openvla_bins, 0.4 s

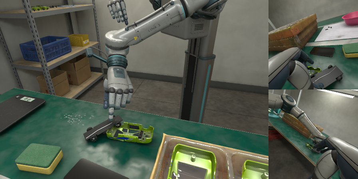R -40 -321 825, 32 93 19, -2 21 -98, 93, tips 15 -10 122, 21 103 119, 4 105 123, -13 105 119, -28 101 98. L -78 64 538, -23 93 28, -34 -35 87, 35, tips 15 -10 122, 15 -85 123, 7 -36 87, -9 -32 79, -19 -32 70. Camera 392, -3 -88 -48

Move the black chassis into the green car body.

128 128 128 128 128 128 255 128 128 128 128 128 128 128 128 128 128 128 128 128 128 128 122 129 135 124 114 111 97 128 128 128 128 128 128 128 128 128 128 128 128 128 128 128
